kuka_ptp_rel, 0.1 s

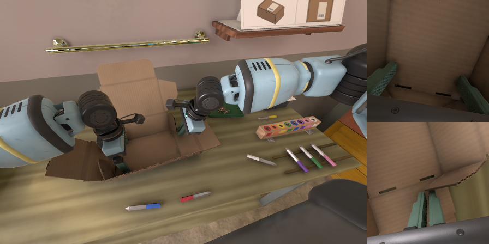R joints 136 40 -111 110 86 -52 -17, 543 -112 36, 25 32 -91, 97 -6 25, 6. L joints 118 28 -88 100 84 -90 -17, 514 99 15, 0 0 -100, -100 -4 0, 105. Torso joints 284. Base. Head -17 46. Camera 225 -24 426, 67 -20 -72, -29 -96 0

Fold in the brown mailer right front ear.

R: PTP_REL {A1 0.87, A2 1.55, A3 -0.04, A4 0.88, A5 1.36, A6 -2.75, A7 6.30}
R: GRIP(22.0)
L: PTP_REL {A1 0.13, A2 -0.05, A3 0.06, A4 -0.03, A5 0.09, A6 -0.11, A7 0.02}
L: GRIP(105.2)
SET_torso({t1 -1.1})
